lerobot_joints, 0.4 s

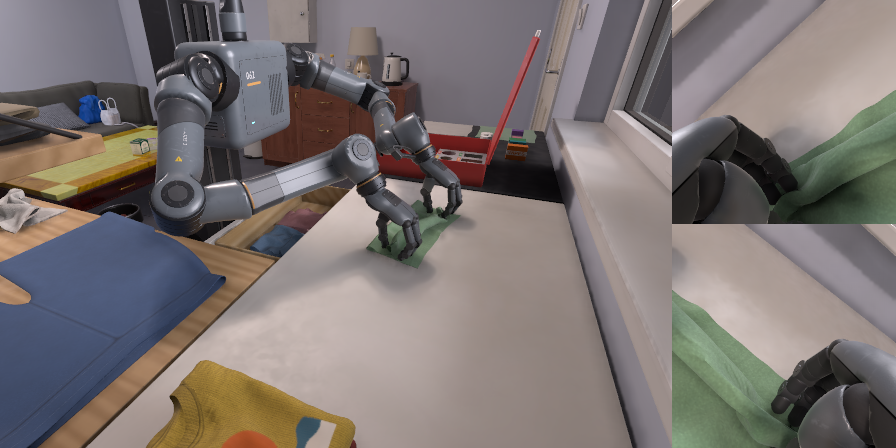R joints 21 49 -41 121 18 -81 66, 542 -183 777, -2 1 -100, 99 -16 -2, 32, tips 17 22 124, 26 71 124, 6 70 124, -15 72 121. L joints 56 45 -73 105 32 -64 71, 602 36 777, -1 -2 -100, -98 18 0, 24, tips 17 -27 123, 25 -68 125, 6 -68 124, -14 -66 121. Torso joints 553. Base. Camera 673 -876 1199, -33 82 -47, 93 37 0
{"right_j1.pos": 21.0, "right_j2.pos": 49.4, "right_j3.pos": -41.3, "right_j4.pos": 121.0, "right_j5.pos": 18.3, "right_j6.pos": -81.3, "right_j7.pos": 65.9, "right_grip.pos": 33, "right_thumb_x.pos": 16.6, "right_thumb_y.pos": 22.4, "right_thumb_z.pos": 123.7, "right_index_x.pos": 25.7, "right_index_y.pos": 70.7, "right_index_z.pos": 124.5, "right_middle_x.pos": 5.6, "right_middle_y.pos": 70.5, "right_middle_z.pos": 124.4, "right_ring_x.pos": -14.8, "right_ring_y.pos": 71.8, "right_ring_z.pos": 121.2, "left_j1.pos": 56.2, "left_j2.pos": 45.2, "left_j3.pos": -72.7, "left_j4.pos": 104.7, "left_j5.pos": 32.5, "left_j6.pos": -64.3, "left_j7.pos": 71.1, "left_grip.pos": 25, "left_thumb_x.pos": 16.9, "left_thumb_y.pos": -27.4, "left_thumb_z.pos": 123.4, "left_index_x.pos": 25.5, "left_index_y.pos": -68.3, "left_index_z.pos": 124.7, "left_middle_x.pos": 5.6, "left_middle_y.pos": -68.4, "left_middle_z.pos": 124.4, "left_ring_x.pos": -14.3, "left_ring_y.pos": -66.2, "left_ring_z.pos": 121.0, "t1.pos": 553.2, "forward.pos": 0.0, "left.pos": 0.0, "turn_left.pos": 0.0}

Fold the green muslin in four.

{"right_j1.pos": 21.6, "right_j2.pos": 49.0, "right_j3.pos": -41.5, "right_j4.pos": 119.6, "right_j5.pos": 18.0, "right_j6.pos": -80.4, "right_j7.pos": 65.6, "right_grip.pos": 54, "right_thumb_x.pos": 16.6, "right_thumb_y.pos": 13.6, "right_thumb_z.pos": 123.7, "right_index_x.pos": 27.0, "right_index_y.pos": 83.6, "right_index_z.pos": 124.4, "right_middle_x.pos": 5.6, "right_middle_y.pos": 83.7, "right_middle_z.pos": 124.2, "right_ring_x.pos": -16.0, "right_ring_y.pos": 79.9, "right_ring_z.pos": 121.3, "left_j1.pos": 56.3, "left_j2.pos": 44.6, "left_j3.pos": -72.8, "left_j4.pos": 103.7, "left_j5.pos": 32.5, "left_j6.pos": -63.9, "left_j7.pos": 70.9, "left_grip.pos": 34, "left_thumb_x.pos": 16.9, "left_thumb_y.pos": -25.1, "left_thumb_z.pos": 123.4, "left_index_x.pos": 25.5, "left_index_y.pos": -73.3, "left_index_z.pos": 124.7, "left_middle_x.pos": 5.6, "left_middle_y.pos": -73.5, "left_middle_z.pos": 125.4, "left_ring_x.pos": -14.3, "left_ring_y.pos": -69.2, "left_ring_z.pos": 121.0, "t1.pos": 552.9, "forward.pos": -0.2, "left.pos": 0.0, "turn_left.pos": 0.0}
